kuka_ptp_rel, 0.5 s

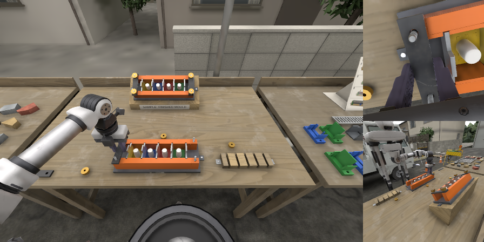R joints -96 93 86 118 85 93 -23, 585 256 76, 0 0 -100, 1 -100 0, 27. Torso joints 598. Base. Head 0 45. Camera 251 0 572, 71 0 -71, 0 -100 0

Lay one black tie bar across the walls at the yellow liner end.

PTP_REL {A1 0.05, A2 0.03, A3 0.03, A4 -0.01, A5 0.03, A6 0.03, A7 0.03}
GRIP(42.4)
